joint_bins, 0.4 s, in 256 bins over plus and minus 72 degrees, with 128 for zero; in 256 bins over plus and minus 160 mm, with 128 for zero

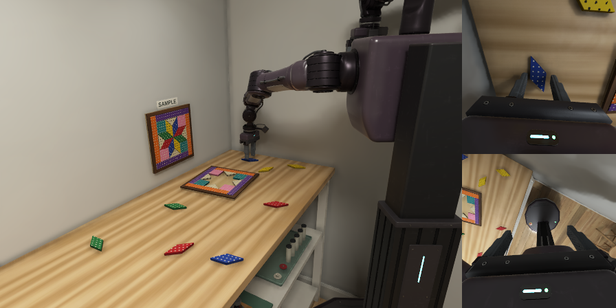R joints 165 11 -108 108 -57 68 -164, 307 27 471, 0 0 -100, 0 -100 0, 110. L joints 79 39 -105 37 -69 12 148, 582 447 32, 0 0 -100, -83 56 1, 45. Torso joints 764. Base. Camera -807 433 528, 94 8 -33, 7 -100 -4

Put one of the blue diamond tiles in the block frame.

128 128 128 128 128 128 128 255 126 125 128 123 130 129 127 104 128 128 128 128
